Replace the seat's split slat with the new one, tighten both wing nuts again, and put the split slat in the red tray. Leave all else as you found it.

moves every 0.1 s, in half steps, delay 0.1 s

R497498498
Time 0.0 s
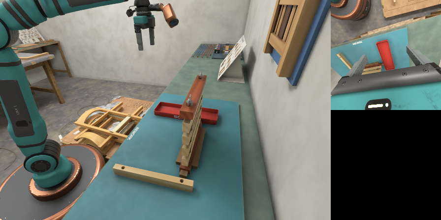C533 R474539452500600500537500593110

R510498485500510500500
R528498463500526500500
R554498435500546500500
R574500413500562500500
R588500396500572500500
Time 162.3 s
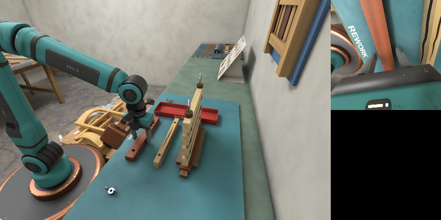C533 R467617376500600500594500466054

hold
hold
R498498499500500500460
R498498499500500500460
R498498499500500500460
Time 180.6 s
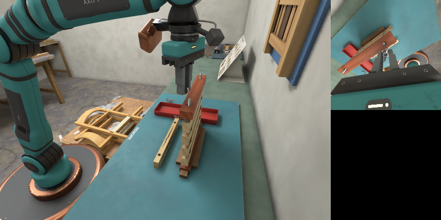C533 R508548346500600500434500425016

R513504487
R503506495
R499512497
R498516499
R498514499
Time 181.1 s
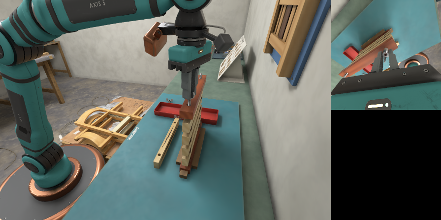C533 R510550344500600500434500425016

hold
R497502501
hold
hold
R497502501
R497506501
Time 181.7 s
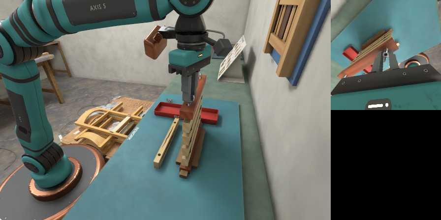C533 R510552344500600500434500425016

R498510499
R498510499500508500500
R498508499500544500500
R497504501500588500500
R497500501500622500500
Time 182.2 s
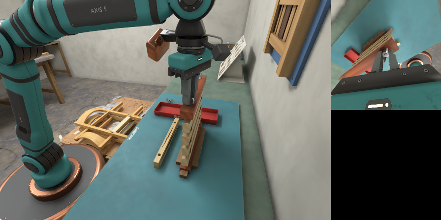C533 R510554344500600500426500432016

R497498501500640500500
R498498499500644500500
R498498499500646500500
R498498499500646500500
R496498499498646499500
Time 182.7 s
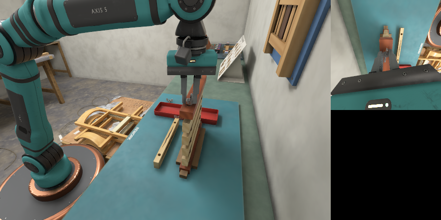C533 R510554344499600500402499521016

R496498499498646499500
R496498499498646499500
R497498501500648500500
R498498499500648500500
R497498501500648500500
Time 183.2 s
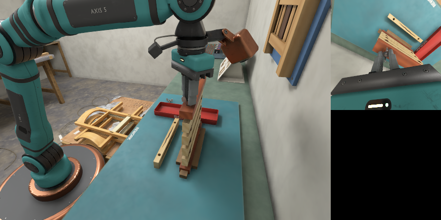C533 R510554344500600500475500597016

R497498501500646500500
R497498501500646500500
R497498501500646500500
R497498501500646500500
R497498501500646500500
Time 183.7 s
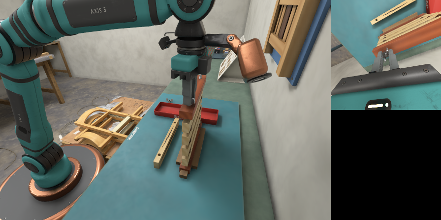C533 R510554344500600500569500573016

R497498501500646500500
R497498501500646500500
R497498501500646500500
R497498501500646500500
R497498501500648500500
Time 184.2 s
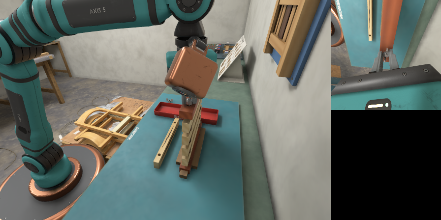C533 R510554344500600500600500491016

R499498502500648500500
R500498500500648500500
R500498500500646500500
R497498501500646500500
R497498501500638500500
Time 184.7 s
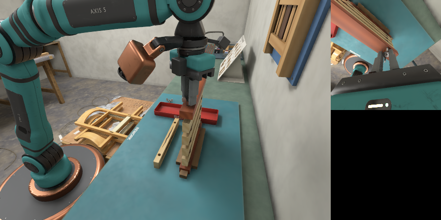C533 R510554344500600500536500407016

R497498501500602500500
hold
hold
hold
R498496499500502500500
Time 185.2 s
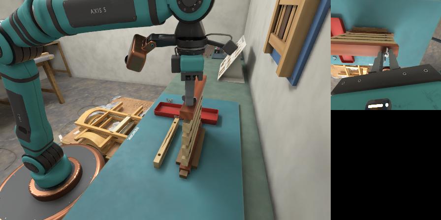C533 R510555344500600500492500400016

hold
hold
R497498501500496500534
R497498501500484500500
R497498501500446500500
R497498501500404500500
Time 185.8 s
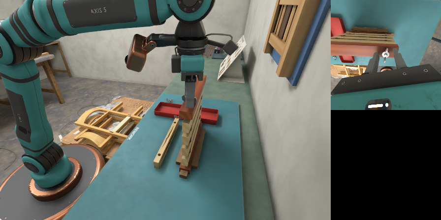C533 R510554344500600500494500400050

R497496501500372500500
R497496501500356500500
R500496500500352500500
R500498500500350500500
R498498499501350498500
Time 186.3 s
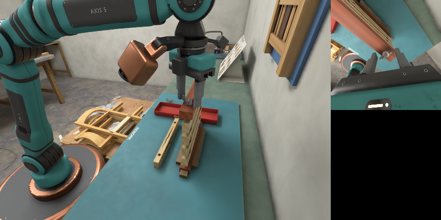C533 R510554344499600500575501433050

R497498501501350498500
R497498501499350497500
R497498501498350499500
R497498501498350499500
R497498501500350500500
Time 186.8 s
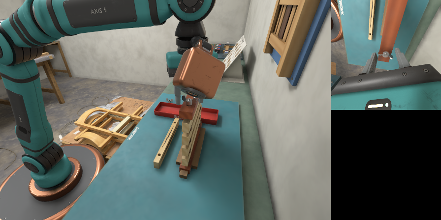C533 R510555344500600500595500530050

R497498501501350498500
R497496501501350498500
R497496501501350498500
R498496499501350498500
R498498499500350500500
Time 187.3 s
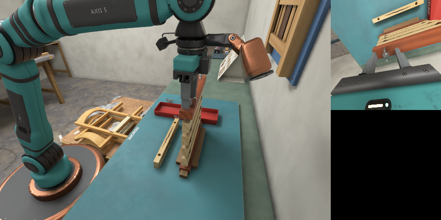C533 R510554344500600500533500594050

R498498499500350500500
R497498501500348500500
R497498501501348498500
R497496501500350500500
R498496499502350501500
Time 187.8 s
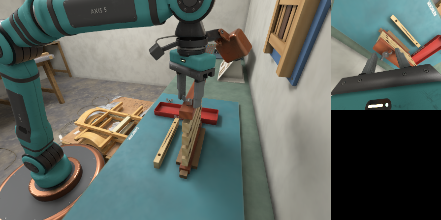C533 R510555344500600500428500569050

R497496501502350501500
R498498499502350501500
R497498501500350500500
R497498501500350500500
R497498501500350500500
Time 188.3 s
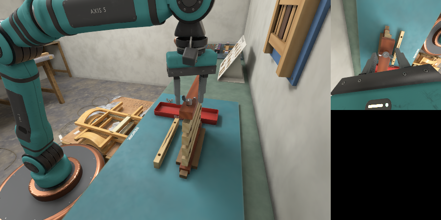C533 R510554344500600500404500473050

R497498501500356500500
R498498499500390500500
R497496501499430502460
R497496501499466502460
R499496502499492502460
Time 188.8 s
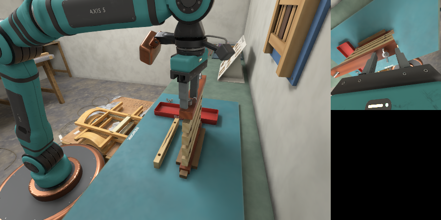C533 R510555344500600500449500414050

R497498501500538500470
R498498499500584500500
R498498499500620500500
R498498499500636500500
R498498499500642500500
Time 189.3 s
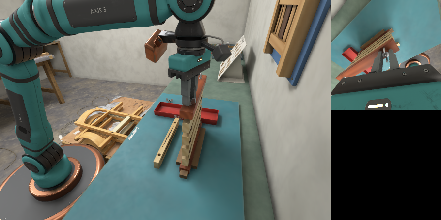C533 R510554344500600500421500439017

R497498501500642500500
R497498501500644500500
R497498501500644500500
R497498501500644500500
R497498501500642500500
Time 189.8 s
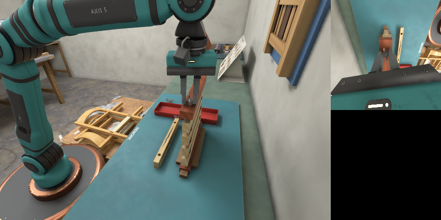C533 R510554344500600500405500532017

R497498501500642500500
R497498501500642500500
R497498501500642500500
R497498501500642500500
R497498501500644500500
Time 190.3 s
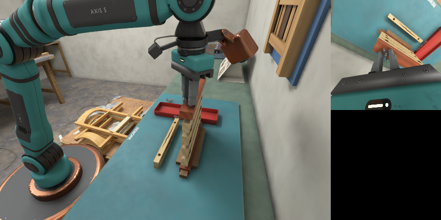C533 R510555344500600500474500597017

R497498501500644500500
R497498501500644500500
R497498501500642500500
R497498501500642500500
R497498501500642500500
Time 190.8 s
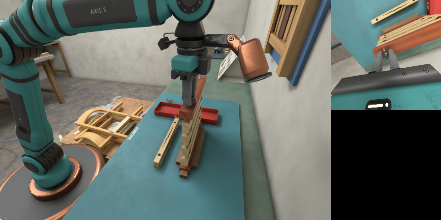C533 R510555344500600500566500575017

R497498501500642500500
R497498501500644500500
R497498501500644500500
R497498501500644500500
R499498502500642500500
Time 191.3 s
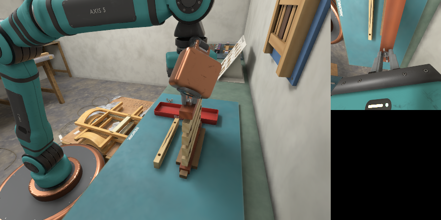C533 R510555344500600500599500486017

R500498500500642500500
R500498500500642500500
R499498502500642500500
R497498501500644500500
R497498501500636500500
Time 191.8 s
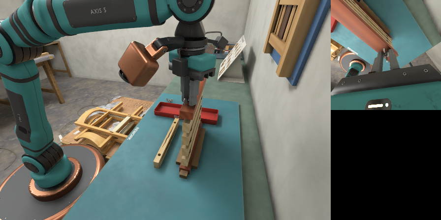C533 R510555344500600500553500415017

R497498501500600500500
hold
hold
hold
R498498499500502500500
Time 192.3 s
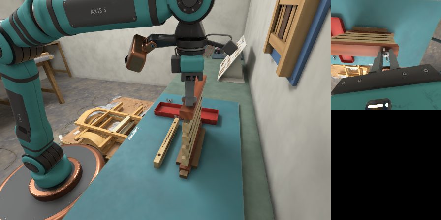C533 R510555344500600500493500400017

hold
hold
R497498501500496500533
R497498501500486500500
R497498501500450500500
R497496501500410500500
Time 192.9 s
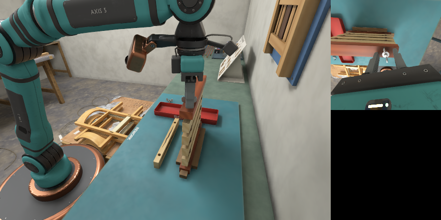C533 R510555344500600500494500400049

R497496501501378498500
R500498500501364498500
R500498500500360500500
R499498502498360499500
R497498501498360499500
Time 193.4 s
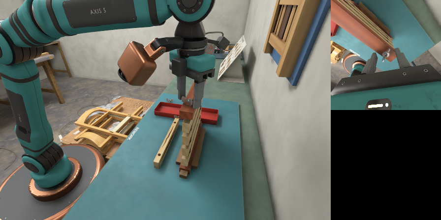C533 R510555344500600501564501423050

R497496501498358499500
R497496501500358500500
R497498501500358500500
R497498501500360500500
R497498501501360498500
